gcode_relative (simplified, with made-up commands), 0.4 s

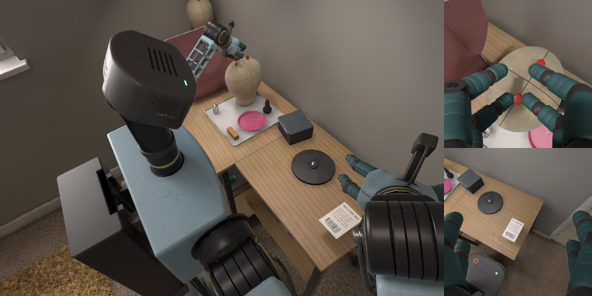R 341 -261 529, 65 36 -67, 48 -88 -1, 112, tips 19 -66 131, 19 66 131, -19 66 131, -19 -66 131. L 550 583 290, 53 36 -77, 56 -83 0, 21, tips 19 19 131, 19 -18 131, -19 -12 129, -19 12 130. Base. Camera 40 -350 934, 22 60 -77, 86 -50 -14

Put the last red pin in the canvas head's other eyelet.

T1 G91 G1 X-0.3 Y-0.3 Z0.0
T2 G91 G1 X0.2 Y0.4 Z-7.1 A0.0 B0.0 C0.0 S21.0
